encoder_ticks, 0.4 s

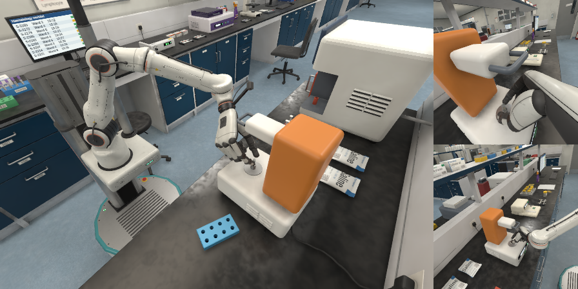R joints -40 19 93 -82 78 138, 696 263 170, 68 15 -72, 20 -98 -1, 10, tips 21 44 176, 22 89 178, 9 62 103, -14 58 93, -30 55 85. Torso joints 432. Camera 921 -194 703, -48 55 -68, 77 64 -2
1592,2264,3108,1116,2934,3615,10,21,44,176,22,89,178,9,62,103,-14,58,93,-30,55,85,432

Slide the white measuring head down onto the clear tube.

1574,2179,3169,1116,2967,3590,3,21,48,176,22,83,178,9,62,104,-14,58,93,-30,56,84,432
